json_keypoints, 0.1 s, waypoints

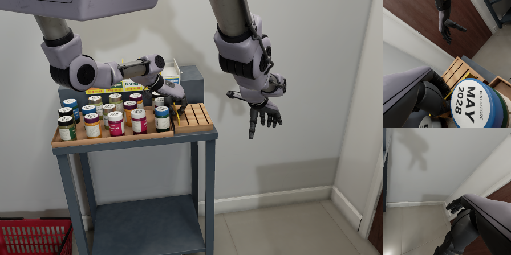R 620 -65 809, 0 0 -100, 100 0 0, 96, tips 15 -12 123, 26 105 124, 5 106 125, -16 106 122, -40 102 103. L 543 243 826, 25 14 -96, -69 72 -8, 6, tips 15 -37 125, 22 -59 125, 5 -57 125, -11 -40 66, -27 -37 59. Base. Camera -381 -512 1365, 72 53 -45, 59 -81 -2
{"right": {"points": [619.5, -65.4, 928.6, 561.5, -65.4, 808.6, 677.5, -65.4, 808.6], "thumb": [15.0, -12.0, 123.1], "index": [25.9, 105.4, 124.4], "middle": [5.0, 106.3, 125.3], "ring": [-16.1, 106.2, 121.7], "little": [-39.7, 102.0, 103.2]}, "left": {"points": [512.8, 226.0, 941.2, 533.8, 252.1, 825.3, 552.1, 233.2, 827.3], "thumb": [14.9, -36.8, 124.6], "index": [21.5, -59.1, 125.0], "middle": [5.0, -57.2, 125.4], "ring": [-11.3, -40.4, 65.6], "little": [-27.0, -37.4, 59.0]}, "base": [0.0, 0.0, 0.000]}

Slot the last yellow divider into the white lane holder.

{"right": {"points": [619.8, -65.5, 928.1, 561.8, -65.5, 808.1, 677.8, -65.5, 808.1]}, "left": {"points": [512.8, 225.8, 941.2, 536.0, 250.0, 825.5, 550.3, 235.1, 827.1], "thumb": [14.9, -41.8, 124.6], "index": [21.4, -53.8, 126.0], "middle": [5.0, -50.8, 125.6], "ring": [-11.5, -40.6, 65.6], "little": [-27.4, -37.3, 58.6]}, "base": [0.0, -0.1, 0.000]}
